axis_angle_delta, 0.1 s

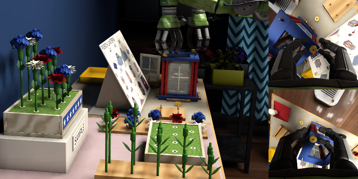R 500 -65 209, -6 -3 -100, -44 90 0, 30, tips 19 -23 147, 18 23 147, -18 23 147, -18 -23 146. L 626 75 209, -5 5 -100, 71 70 0, 30, tips 18 23 147, 18 -23 147, -18 -23 147, -18 23 146. Base. Camera 620 1903 537, 8 -96 -26, -100 -9 3

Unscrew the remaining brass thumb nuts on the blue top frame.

right position: -0.2 0.9 0.0; rotation: 0.01 0.02 -1.00 29.5; gripper: 3.0; thumb: 0.0 0.0 0.0; index: 0.0 0.0 0.0; middle: 0.0 -0.1 0.0; ring: 0.0 0.0 0.0
left position: 0.7 0.4 0.0; rotation: 0.01 -0.01 -1.00 29.5; gripper: 3.0; thumb: 0.0 0.0 0.0; index: 0.0 0.0 0.0; middle: 0.0 0.0 0.0; ring: 0.0 0.0 0.0
base: 0.0 0.0 0.0
